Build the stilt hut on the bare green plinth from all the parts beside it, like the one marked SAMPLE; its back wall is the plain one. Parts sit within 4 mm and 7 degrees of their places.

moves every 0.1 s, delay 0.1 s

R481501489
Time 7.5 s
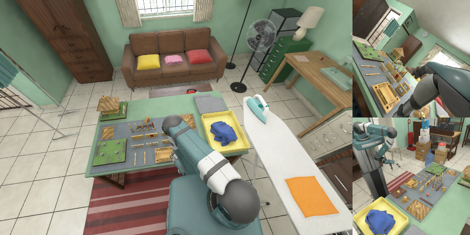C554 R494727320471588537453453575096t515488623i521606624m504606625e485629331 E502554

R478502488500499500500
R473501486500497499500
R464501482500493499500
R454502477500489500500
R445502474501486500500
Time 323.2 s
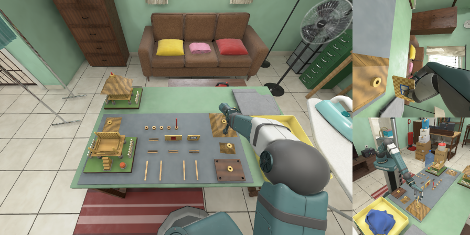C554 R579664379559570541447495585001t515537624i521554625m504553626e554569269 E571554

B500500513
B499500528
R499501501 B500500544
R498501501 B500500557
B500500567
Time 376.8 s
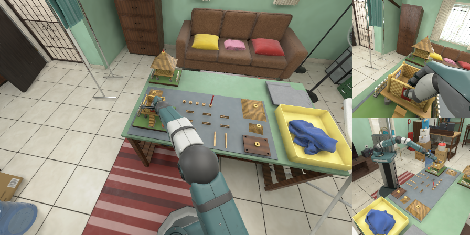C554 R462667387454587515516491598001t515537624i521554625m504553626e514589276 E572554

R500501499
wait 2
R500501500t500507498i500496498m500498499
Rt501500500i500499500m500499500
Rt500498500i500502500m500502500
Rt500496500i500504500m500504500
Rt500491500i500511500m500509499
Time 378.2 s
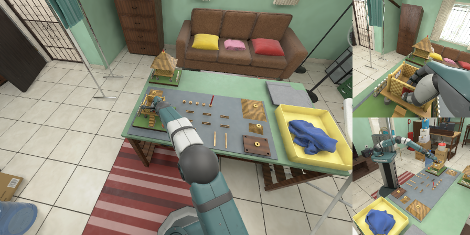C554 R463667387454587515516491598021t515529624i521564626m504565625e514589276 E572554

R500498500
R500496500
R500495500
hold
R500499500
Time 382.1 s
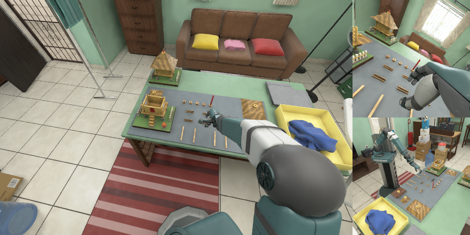C554 R548667361482597514532492594045t515517624i524577625m506577625e547559262 E572554

R555511483497505496500
R555511484497505496500
R555512484497505496500
R555512483497505496500
R555512483497505496500
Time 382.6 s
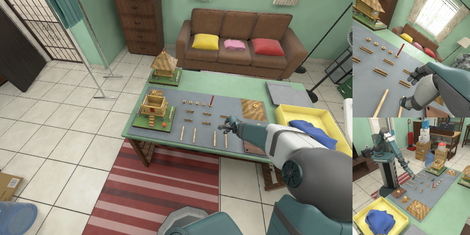C554 R575672353490599510540495591045t515517624i524577625m506577625e558559261 E572554

R555511483496505496500
R555511483496505497500
R555512483496505497500
R554512484497505497500
R552511484497504497500
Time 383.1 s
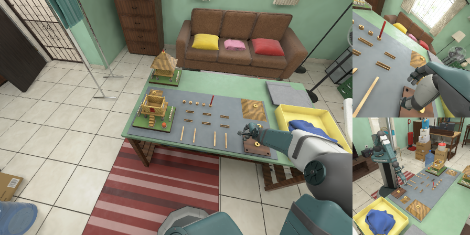C554 R603678344496600504548498588045t515517624i524577625m506577625e569563260 E572554

R545513486497503497500
R533517489498502498500
R520519493499502499500
R509517497
R504512498
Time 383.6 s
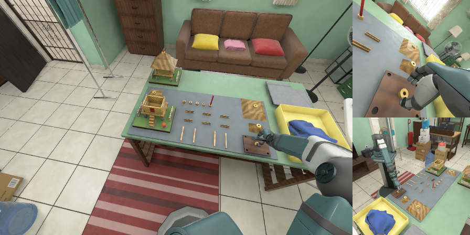C554 R622685338500600500552500585045t515517624i524577625m506577625e579569261 E572554

R501507499
R501503500
hold
hold
hold
R500505499
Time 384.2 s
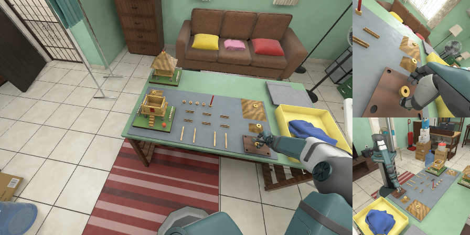C554 R623688338500600500553500585045t515517624i524577625m506577625e580571262 E572554

R500509499
R500511499
R500509500
R500506500
hold
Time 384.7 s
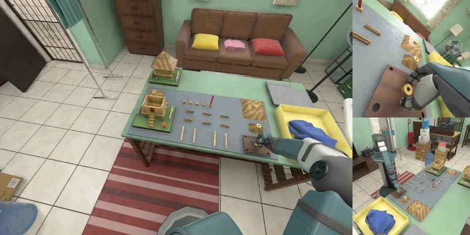C554 R623692338500600500553500585045t515517624i524577625m506577625e581573263 E572554

hold
Rt500506500i500494500m500495500
Rt500512500i500488500m500489500
Rt500512500i500488500m500488500
Rt500511500i500489500m500488500
Rt500503500i500495500m500495500
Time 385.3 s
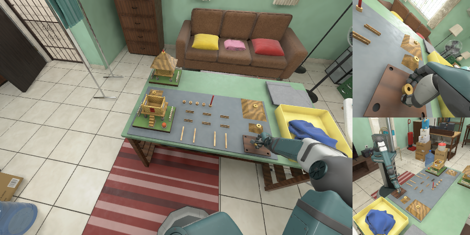C554 R623692338500600500553500585026t515526624i524567625m506568625e581574263 E572554

Rt500501499i500498499m500500499
Rt501508497i499496498m500498498
Rt501515496i498494498m500494498
Rt501514496m500494498
Rt501510498i499495499m500496499
hold
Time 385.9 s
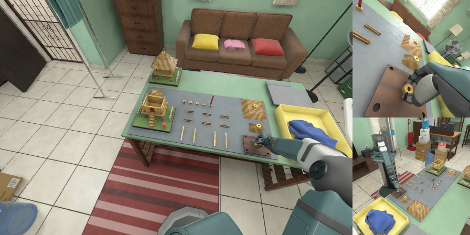C554 R623692338500600500553500585020t515529624i524564625m506564625e581574263 E572554

Rt501510497m500495498
Ri499494498
R500500500t501511497
R500495500
R499489500t501512497
R494482499500499500500
R486477497499498500500i499494498
R473478494499496500500t501514496i499493498m500494498
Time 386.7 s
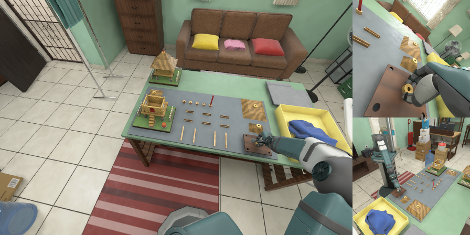C554 R622688338500600500552500585020t515529624i524564625m506564625e579571261 E572554

R462483491500494500500t501515496
R453487490500493500500m500493497
R450488489500492500500
R448488489500492500500
R448488490499492501500
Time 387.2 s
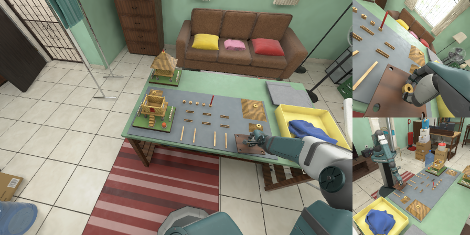C554 R603679333501600500543499590019t515529624i524564625m507564625e569559256 E572554

R447488490499491501500
R447488490499491501500
R447488490500490500500
R447488490500490500500
R447489490500490501500
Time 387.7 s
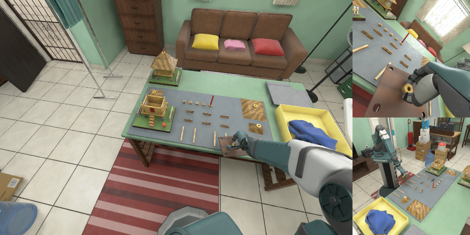C554 R577672328501600500528500596019t515529624i524564625m507564625e557549250 E572554

R447489490499490501500
R452490491499490501500
R458491492500491500500
R470494494500494500500
R480496497500496501500
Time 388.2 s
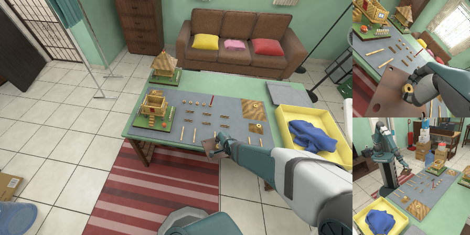C554 R553666323501600500511500599019t515529624i524564625m507564625e547543242 E572554

R489499499
hold
hold
hold
hold
